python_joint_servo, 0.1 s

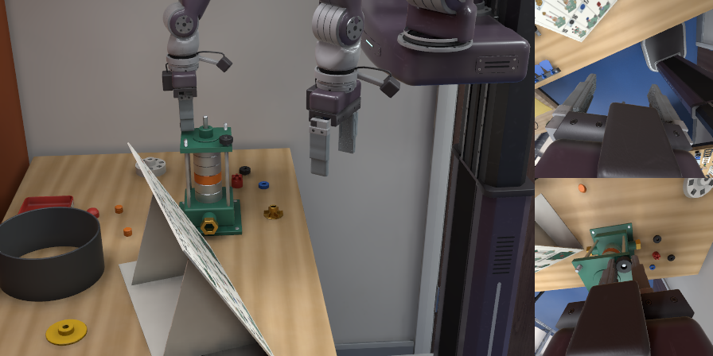R joints -13 52 32 64 0 33 11, 509 -83 219, -1 0 -100, 2 -100 0, 28. L joints 36 22 23 132 1 3 -72, 259 333 314, 0 0 -100, -57 -82 0, 94. Torso joints 929. Base. Camera 465 1516 855, -7 -90 -44, -100 8 -1
right.servo_j([-0.228, 0.910, 0.552, 1.112, 0.007, 0.572, 0.197])
right.gripper.move(0.028)
left.servo_j([0.627, 0.380, 0.408, 2.304, 0.025, 0.047, -1.256])
left.gripper.move(0.094)
torso.move(0.929)
base.move(0.000, 0.000, 0.000)

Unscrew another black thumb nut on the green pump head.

right.servo_j([-0.226, 0.916, 0.547, 1.105, 0.010, 0.573, -0.296])
right.gripper.move(0.000)
left.servo_j([0.625, 0.382, 0.407, 2.302, 0.022, 0.049, -1.251])
